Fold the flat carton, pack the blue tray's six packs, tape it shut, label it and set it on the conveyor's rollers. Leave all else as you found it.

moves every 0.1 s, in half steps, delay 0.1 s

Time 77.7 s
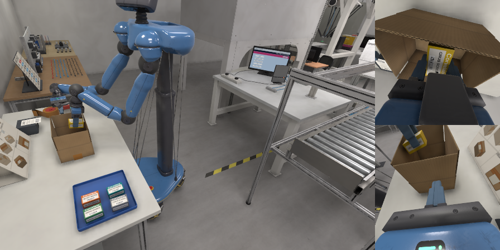C532 R295678549546547425415500448000e347652607 L333683514487599499552506415049e414659520

L500602500502500469500
L503600503500500480500
L508592503500500491500
L508582503
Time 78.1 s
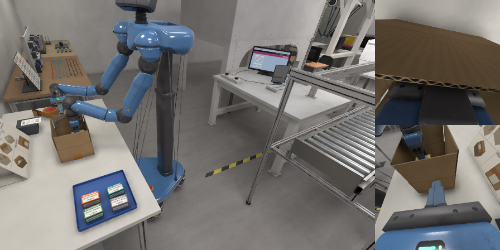C532 R295678549546547425415500448000e347652607 L334705514500600500553500415049e412658520

L505564502
L502544504501500502514
L501522502501500502509
L500508500500500500500
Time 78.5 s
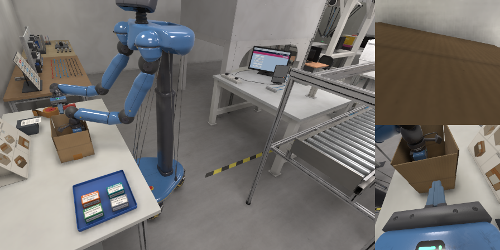C532 R295678549546547425415500448000e347652607 L334713514500600500553500415054e414659520

hold
hold
hold
L497448499
L495396498499500503500
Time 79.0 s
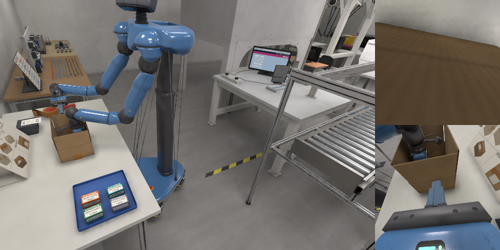C532 R295678549546547425415500448000e347652607 L335712514500600500553500415058e413659520

L492372497498500512500
L494370496498500520500
L495368498497500534500
L498372494497500543500
